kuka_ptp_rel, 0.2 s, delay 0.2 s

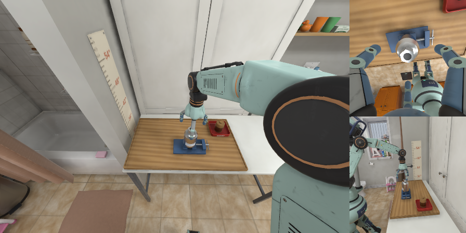R joints -23 19 89 -3 65 145, 468 199 1079, 1 1 -100, -51 -86 -1, 125, tips 0 -71 147, 61 35 147, -61 36 147. Torso joints 278. Base. Camera 54 224 1533, 72 12 -69, 16 -99 0

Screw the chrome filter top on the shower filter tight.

PTP_REL {A1 -0.07, A2 -2.65, A3 1.43, A4 0.02, A5 1.25, A6 0.00}
GRIP(125.5)
SET_index({index_x -1.0, index_y -0.2, index_z -0.6})
